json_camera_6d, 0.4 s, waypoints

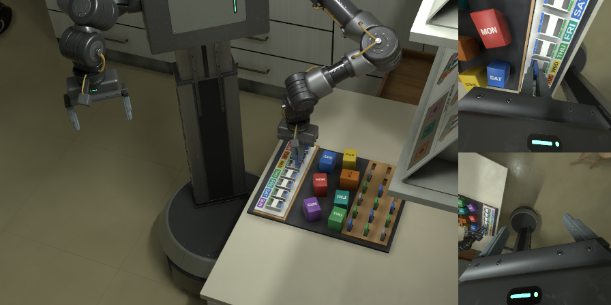R -291 -78 1622, 7 70 72, -97 20 -10, 110. L 205 8 2107, 7 69 72, -92 -24 32, 7. Base. Camera 1606, -7 -70 -71
{"right": {"position": [-0.291, -0.078, 1.622], "rotation": [0.217, 0.689, -0.691, -0.974, 0.203, -0.103], "gripper": 0.110}, "left": {"position": [0.205, 0.008, 2.107], "rotation": [-0.393, 0.680, -0.619, -0.917, -0.240, 0.319], "gripper": 0.007}, "base": [0.000, 0.000, 0.000]}

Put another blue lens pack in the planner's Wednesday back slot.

{"right": {"position": [-0.291, -0.078, 1.622], "rotation": [0.217, 0.689, -0.692, -0.974, 0.203, -0.103], "gripper": 0.110}, "left": {"position": [0.206, 0.021, 2.120], "rotation": [-0.392, 0.679, -0.621, -0.917, -0.238, 0.319], "gripper": 0.000}, "base": [0.000, 0.000, 0.000]}
